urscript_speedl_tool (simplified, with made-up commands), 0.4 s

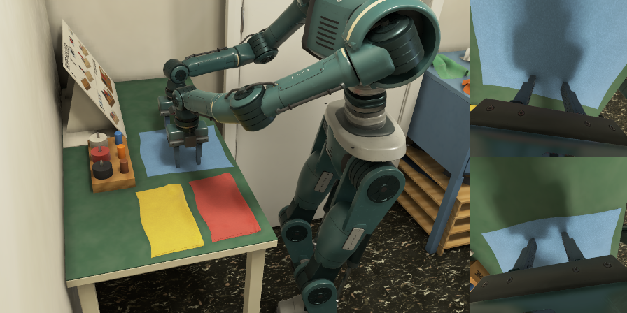R -155 790 1322, 0 100 0, 96 0 30, 50. L -109 790 1151, 0 100 1, 95 -1 30, 51. Base. Camera 1583, 2 55 83, 100 -4 0

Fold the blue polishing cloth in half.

right: speedl(in_tool([0.000, 0.000, 0.000, 0.00, 0.00, 0.00]), a=5)
right: rq_move(138)
left: speedl(in_tool([0.000, 0.000, 0.002, 0.01, 0.00, 0.00]), a=5)
left: rq_move(144)
set_base([0.000, 0.000, 0.000])
